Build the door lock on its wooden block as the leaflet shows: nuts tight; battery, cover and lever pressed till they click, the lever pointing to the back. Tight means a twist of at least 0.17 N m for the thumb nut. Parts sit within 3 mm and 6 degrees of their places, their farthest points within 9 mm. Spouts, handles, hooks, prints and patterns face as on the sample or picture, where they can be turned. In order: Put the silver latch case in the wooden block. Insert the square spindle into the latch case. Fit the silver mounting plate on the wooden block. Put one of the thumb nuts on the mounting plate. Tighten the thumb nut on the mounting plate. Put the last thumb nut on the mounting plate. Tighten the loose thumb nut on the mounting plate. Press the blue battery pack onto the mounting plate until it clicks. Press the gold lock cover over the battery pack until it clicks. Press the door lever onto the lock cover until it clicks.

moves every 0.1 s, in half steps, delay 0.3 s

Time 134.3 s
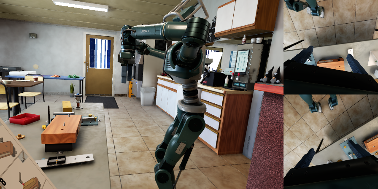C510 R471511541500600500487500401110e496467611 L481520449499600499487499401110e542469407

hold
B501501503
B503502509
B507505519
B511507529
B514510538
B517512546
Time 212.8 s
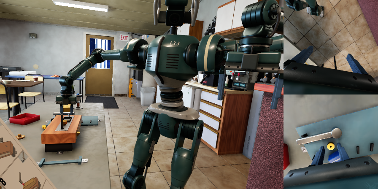C510 R388586501500600500597500523041e423489553 L567520359500600499579499438110e635469390

hold
R500500500500500500460
hold
hold
hold
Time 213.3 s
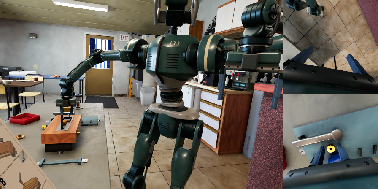C510 R388589501500600500597500523041e422490552 L567520359500600499579499438110e635469390

hold
hold
hold
hold
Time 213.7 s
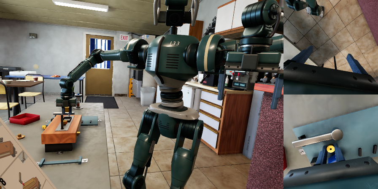C510 R388589501500600500597500523022e422490552 L567520359500600499579499438110e635469390

R500478500
R500458500
R504446495500492500500
R507446486500482500500
R512458479500470500500
R514470471500460500500
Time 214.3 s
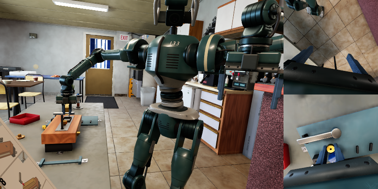C510 R388583501500600500597500524022e423488554 L567520359500600499579499438110e635469390

R520476460500446500500
R526474450500432500500
R531470441500416500500
R535466434501406498500
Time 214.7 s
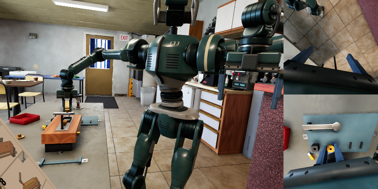C510 R391575496499600500588501547022e424487556 L567520359500600499579499438110e635469390

R537464430501402498500e479504468
R537462430498402499500e475500462
R535466436498408499500
R530470443500418500500
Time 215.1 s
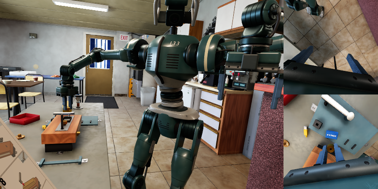C510 R397568483500600500543500590022e421488551 L567520359500600499579499438110e635469390

R528476450500430500500
R523482457500440500500
R518492466500452500500
R513504473500462500500
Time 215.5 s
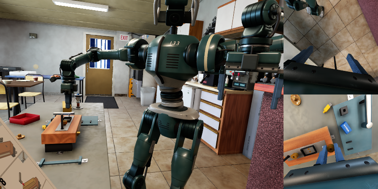C510 R404561470500600500478500598022e417489543 L567520359500600499579499438110e635469390

R507522486500478500500
R502532494
R500524500
hold
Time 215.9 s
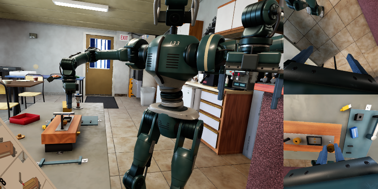C510 R408560463499600500448500585022e414489537 L567520359500600499579499438110e635469390

hold
hold
R500500500500492500500
R500500500500484500500
R500502500500476500500
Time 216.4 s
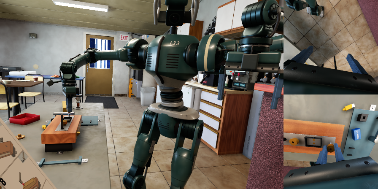C510 R408564463499600500447500585022e414491536 L567520359500600499579499438110e635469390

R500502500500470500500
R500502500500466500500
R499502497500464500500
R499504497501464498500e498496495
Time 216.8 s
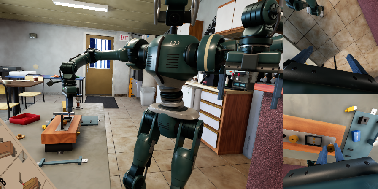C510 R408564463499600500438500578022e414491536 L567520359500600499579499438110e635469390

R500504500501466498500
R500502500500468500500
R500502500500472500500
R500504500500480500500
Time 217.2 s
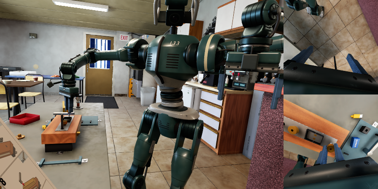C510 R408565462500600500420500560022e414491535 L567520359500600499579499438110e635469390

R500506500500488500500
R500508500
R500510500
R500512500
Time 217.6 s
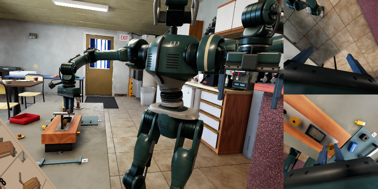C510 R408565462500600500409500542022e414491535 L567520359500600499579499438110e635469390

R500512500
R500508500
hold
hold
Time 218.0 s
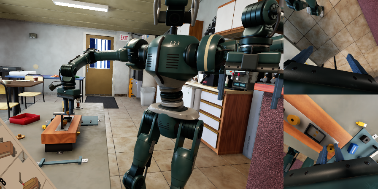C510 R408568462500600500408500540022e414491534 L567520359500600499579499438110e635469390

R500500500500544500500
R500500500500588500500
R500500500500606500500e499494502
R500500500500608500500
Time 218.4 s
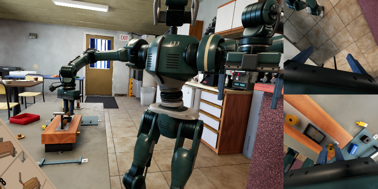C510 R408569462500600500408500540022e413491534 L567520359500600499579499438110e635469390

R500500500500608500500
R500500500500608500500
R500500500500608500500
R500500500500608500500
